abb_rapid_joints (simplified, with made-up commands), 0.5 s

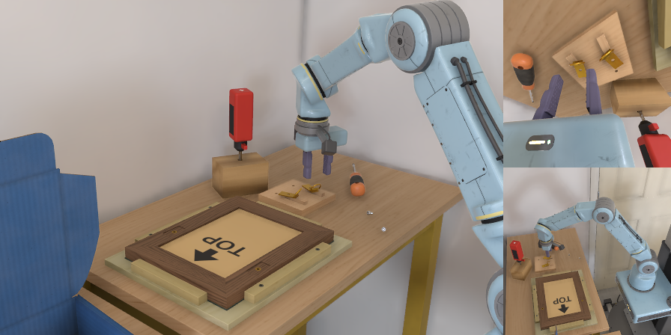R joints 15 33 -7 88 -14 69 -21, 579 -188 58, 0 0 -100, 36 93 0, 38. Torso joints 420. Camera -101 826 543, 59 -72 -37, -77 -64 2
MoveAbsJ [15.1,33.5,-7.3,87.9,-14.4,69.3,-21.3], v10, fine, tool0;
g_MoveTo 38.0;
Set_torso [420.0];

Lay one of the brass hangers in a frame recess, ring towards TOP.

MoveAbsJ [14.7,33.7,-7.6,88.7,-14.0,67.4,-19.9], v20, fine, tool0;
